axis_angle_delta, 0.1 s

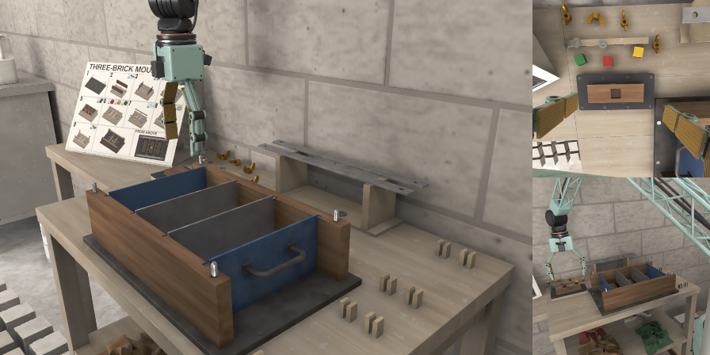R 832 305 116, -2 -1 -100, -28 -96 2, 164. Base. Camera 164 -610 448, 68 65 -35, 69 -73 -2

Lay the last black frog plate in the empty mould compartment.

position: 1.0 1.1 -3.5; rotation: 0.06 -0.12 0.99 8.6
base: 0.0 0.0 0.0
